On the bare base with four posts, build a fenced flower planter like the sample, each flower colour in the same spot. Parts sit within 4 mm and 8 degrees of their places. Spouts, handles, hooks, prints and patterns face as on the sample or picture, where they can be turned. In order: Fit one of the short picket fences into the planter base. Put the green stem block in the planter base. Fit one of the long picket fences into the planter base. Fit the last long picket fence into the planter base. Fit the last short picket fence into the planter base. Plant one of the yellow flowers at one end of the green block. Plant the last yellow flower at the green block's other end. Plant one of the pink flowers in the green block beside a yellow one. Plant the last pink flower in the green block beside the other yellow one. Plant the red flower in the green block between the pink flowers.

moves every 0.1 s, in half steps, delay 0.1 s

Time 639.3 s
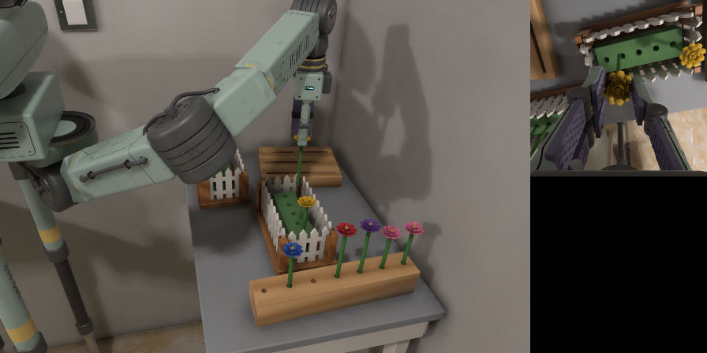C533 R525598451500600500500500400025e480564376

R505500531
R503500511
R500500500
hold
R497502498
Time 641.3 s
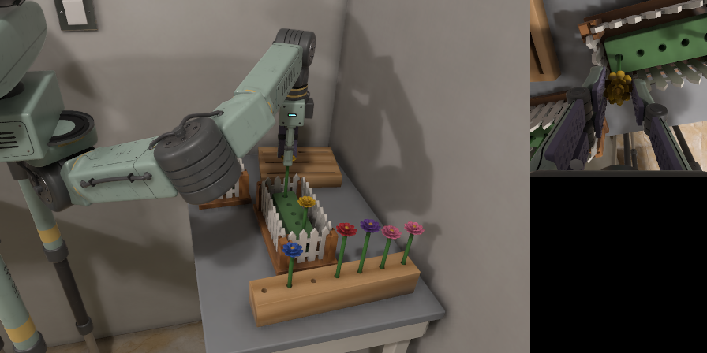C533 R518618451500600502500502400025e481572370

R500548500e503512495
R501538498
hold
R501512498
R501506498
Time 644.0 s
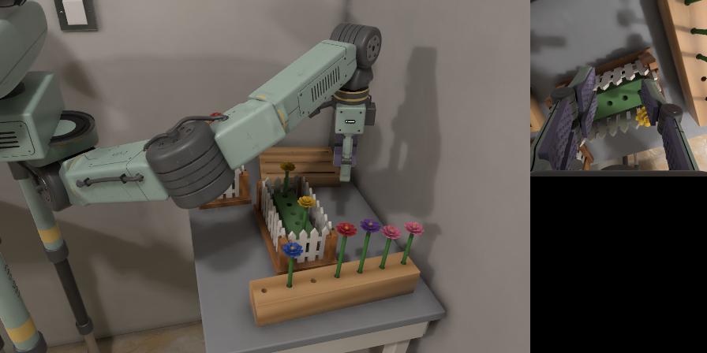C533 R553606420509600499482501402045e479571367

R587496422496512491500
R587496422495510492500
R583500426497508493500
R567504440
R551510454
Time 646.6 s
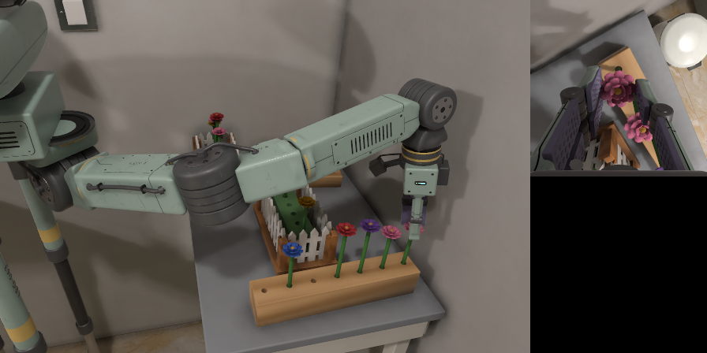C533 R576621398514599496474500403031e485580370

hold
hold
hold
hold
R500484500
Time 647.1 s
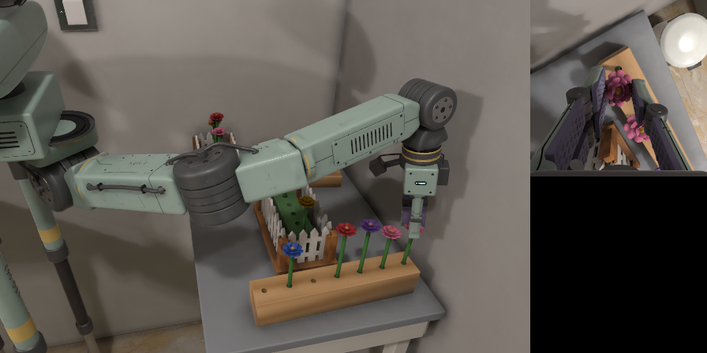C533 R576621398514599496474500403025e485580370

R500456500500500500495
R500426500
R500410500
R495416504
R486436515
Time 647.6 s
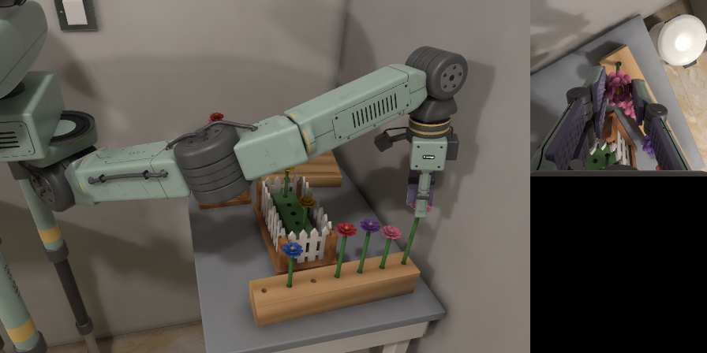C533 R576604399514599496474500403025e485573377

R468456534
R448466555
R431474571
R425480581
R422486586e477474488
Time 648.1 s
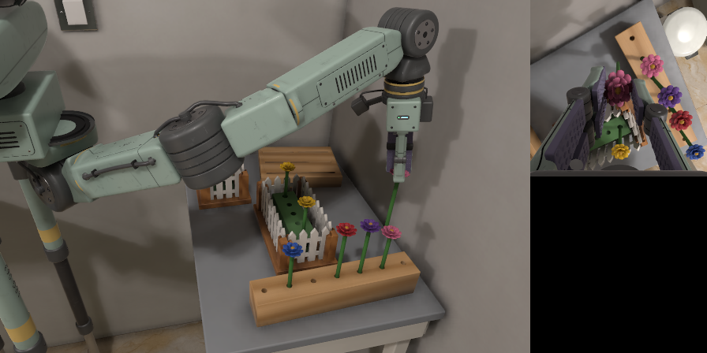C533 R563595413515599496474500403025e480566373

R421490588
R419492587
R419494587
R416494584e505504503
R412494580e509506505
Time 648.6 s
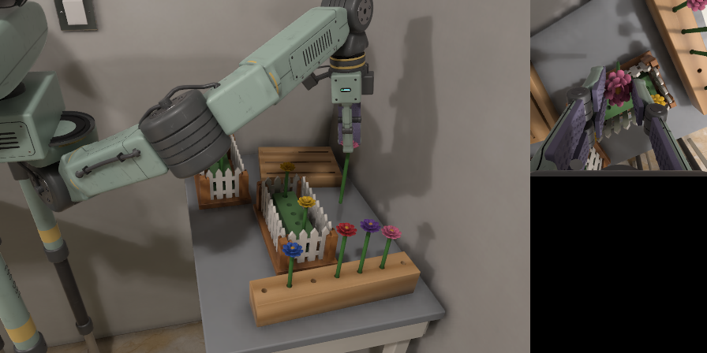C533 R542593435515599495474499403025e477562373

R422496563
R432496545
R453496527
R479498511
R496500502
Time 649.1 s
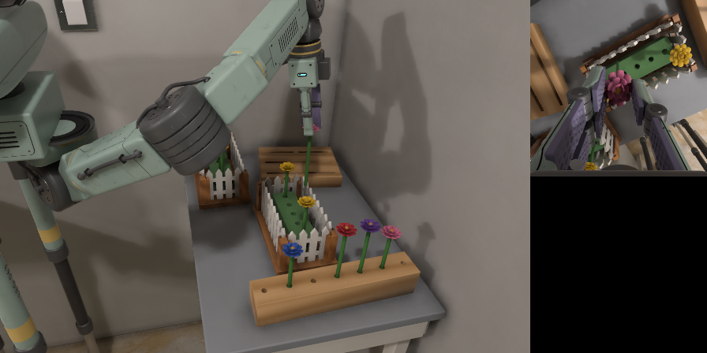C533 R528592445514599496474500403025e477561373

hold
hold
R483516497
R468532495499500502500
R460544492
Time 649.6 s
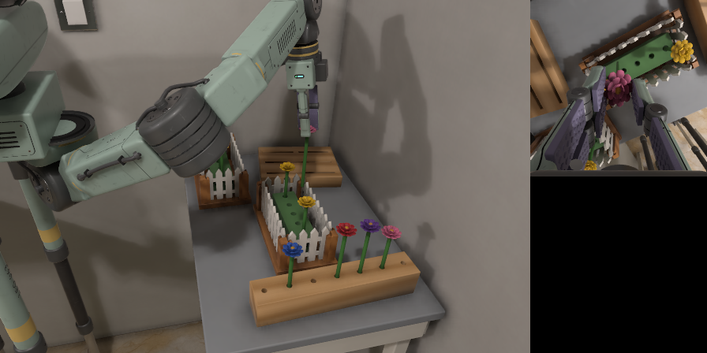C533 R524595444514599496474500403025e476562371

R469542493501500503500
R482538496
R494532499
R500528500
R500526500
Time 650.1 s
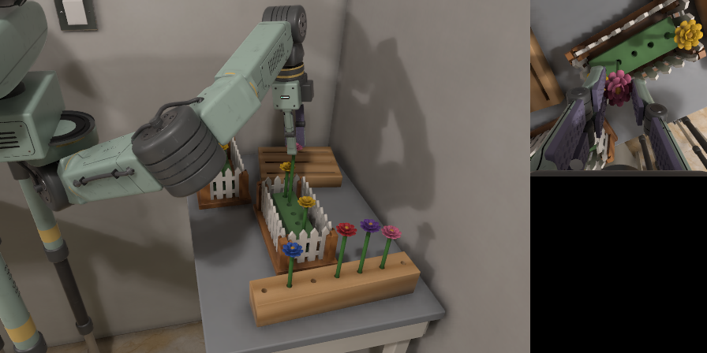C533 R520604443513599496474499403025e476566366

R500526500
R500530500
R500540500
R502552501
R502550501
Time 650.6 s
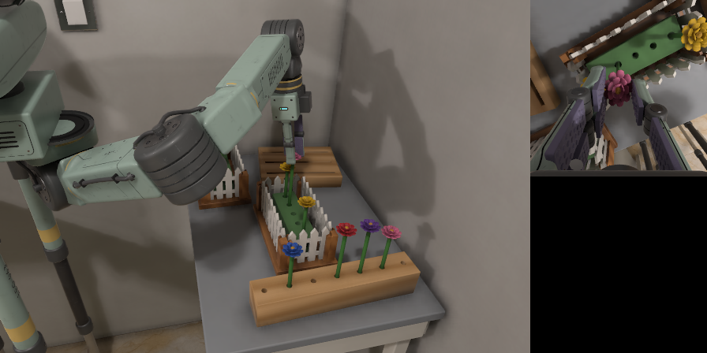C533 R520612443514599496474499403024e476568365

R502544501
R500532500
hold
R503512499
R503504499
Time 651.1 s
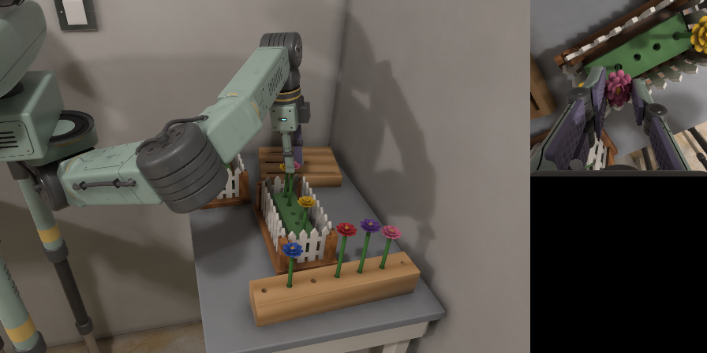C533 R520615443514599496474499403024e477570364

hold
hold
R500502500499500502520
hold
R500500500
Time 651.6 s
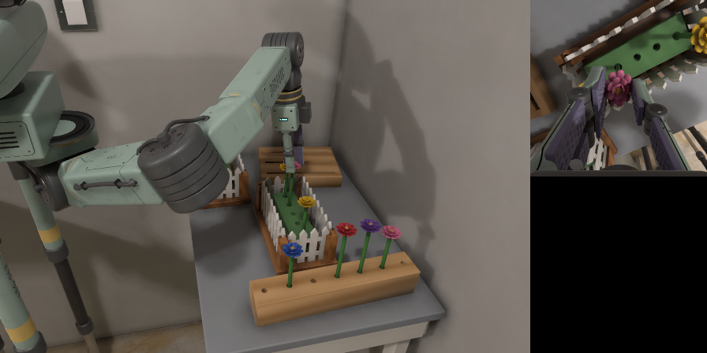C533 R520615443513599495474499403029e477570365

R500492500
R500470500
R502450501
R506448494502500501500
R516458482
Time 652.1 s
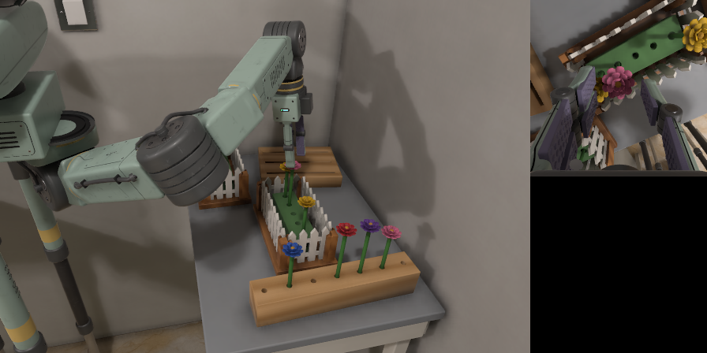C533 R521606443512599496474500403045e476567366

R538474457501500503500
R560486436501500505500
R574496421501500505500
R579502417501500505500
R580504415501500505500
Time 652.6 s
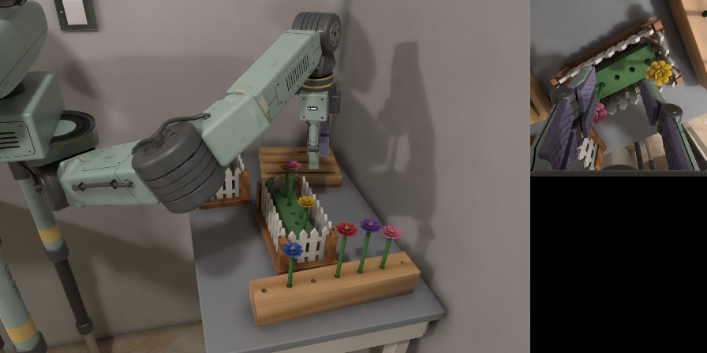C533 R535603427508600498475500403045e476570363

R578504414501500505500
R577504416501500505500
R581504413501500505500
R582506416500500504500
R574508421500500504500
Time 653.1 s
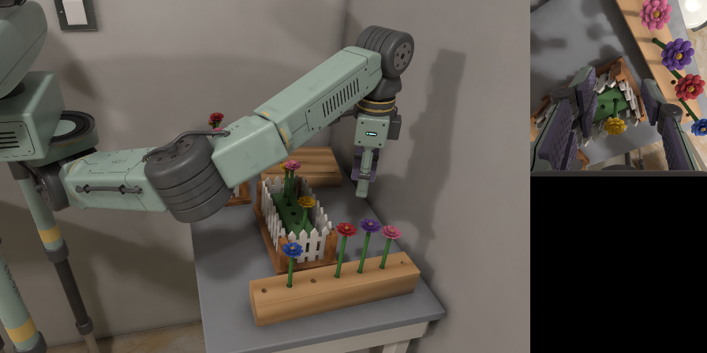C533 R557604403501600500475500403045e480574365

R561512434501500503500
R544514454499500502500
R525510475
R510504492498500499500
hold
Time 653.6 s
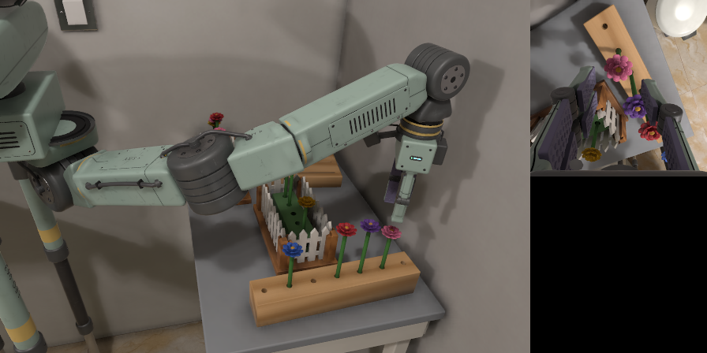C533 R565606395499600500475500403045e484576371

hold
hold
hold
R499518502
R499538502
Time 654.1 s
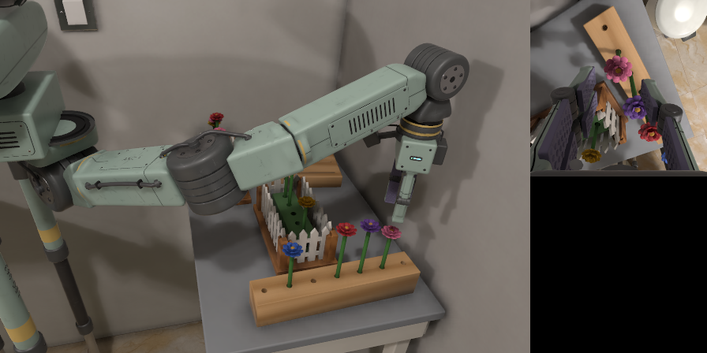C533 R565607395500600500475500403045e484576370

R500556500
R501558498
R500550500
R500534500
R500518500
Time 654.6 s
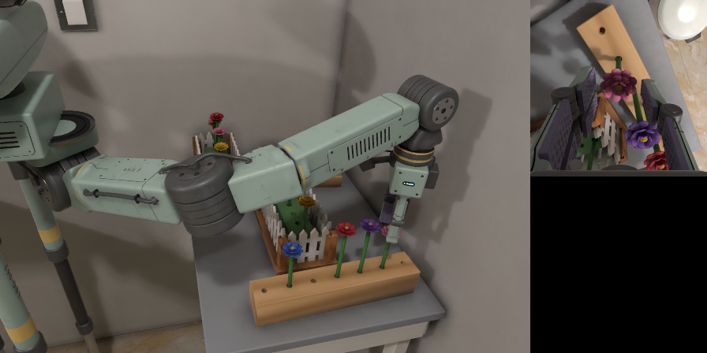C533 R565620395500600500475500403045e483583365

hold
hold
hold
R500500500500500500477
hold
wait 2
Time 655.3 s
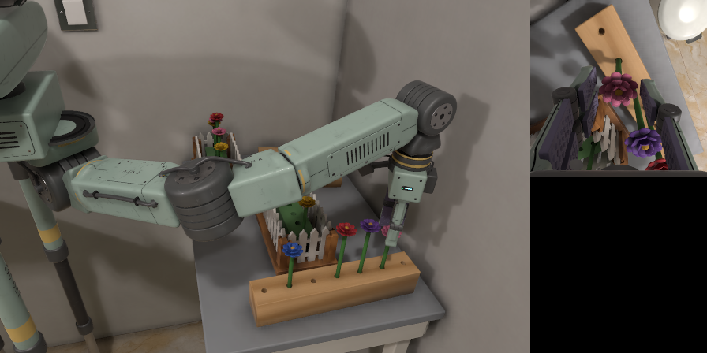C533 R565621395500600500475500403037e483583365

hold
hold
hold
hold
R500484500
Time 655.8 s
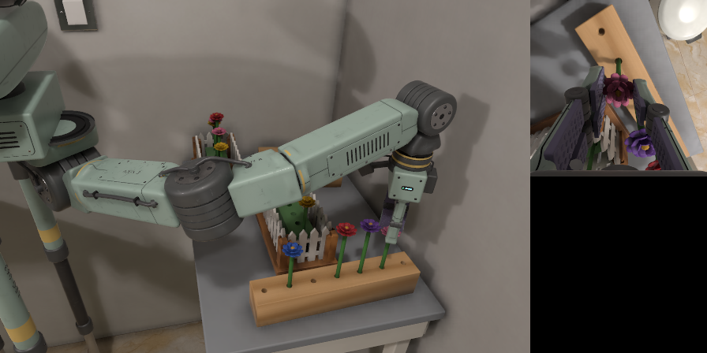C533 R565621395500600500475500403026e483583365

R500460500
R500432500500500500495
R500412500
R496414502
R493430507
